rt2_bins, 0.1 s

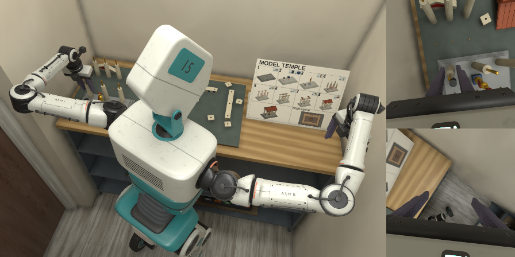R 442 -492 1119, 7 -6 -100, -64 -76 0, 128. L 220 638 957, 19 9 -98, 41 -91 0, 34. Base. Camera -369 -391 2030, 51 34 -79, 57 -82 2

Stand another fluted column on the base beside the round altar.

0 128 128 128 128 128 128 0 128 128 141 128 128 128 187 128 128 128
